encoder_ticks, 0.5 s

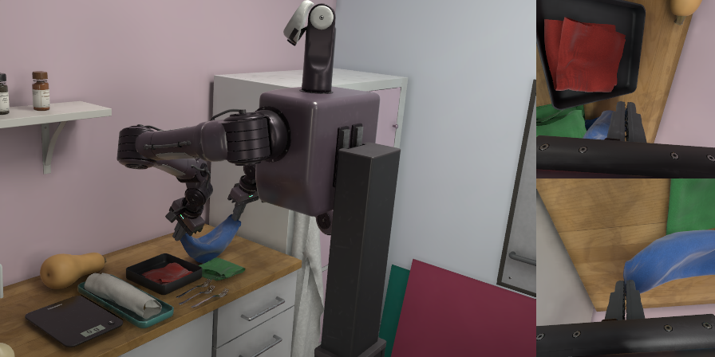R joints 3 0 12 102 -27 -82 16, 533 -271 1019, 38 -1 -93, 1 100 -1, 2. L joints 78 15 -110 88 -47 -39 64, 545 -14 1013, 53 -10 -84, 84 2 53, 2. Torso joints 940. Base. Camera -739 1156 1708, 60 -75 -27, -77 -64 6
2084,2049,2186,3208,1737,1113,2229,2,2941,2220,795,3049,1512,1609,2776,2,940,0,0,2048

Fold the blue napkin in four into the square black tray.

2045,2036,2203,3246,1726,1114,2222,3,2939,2212,785,3080,1495,1583,2816,3,940,0,0,2048
